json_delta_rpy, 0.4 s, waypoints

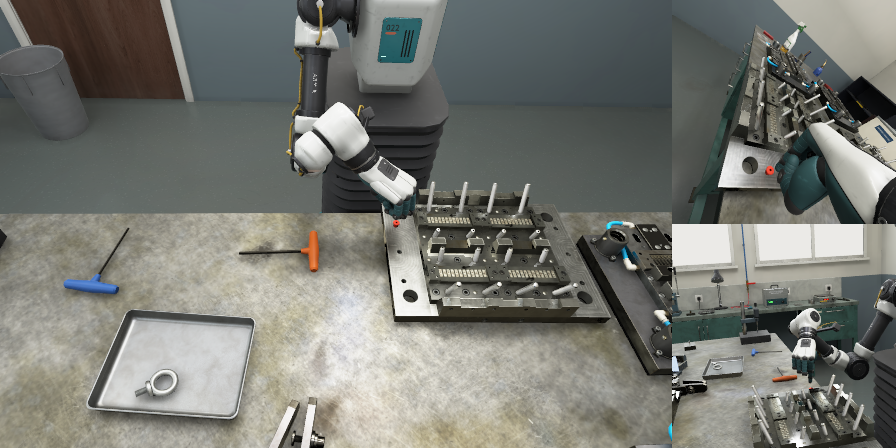R 447 -30 65, 6 13 -99, 42 90 14, 0, tips 22 45 82, 17 48 125, 6 44 75, -10 40 67, -22 39 60. Camera 1022 -208 686, -66 6 -75, 5 100 5

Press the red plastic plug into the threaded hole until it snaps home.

{"arm": {"position": {"x": -0.8, "y": -1.1, "z": -16.0}, "thumb": {"thumb_x": -0.6, "thumb_y": -0.6, "thumb_z": -1.1}, "index": {"index_x": 0.5, "index_y": -0.7, "index_z": -0.2}, "middle": {"middle_x": 0.0, "middle_y": 0.0, "middle_z": 0.5}, "ring": {"ring_x": 0.0, "ring_y": 0.0, "ring_z": -0.4}, "little": {"little_x": 0.0, "little_y": 0.6, "little_z": 0.6}}}
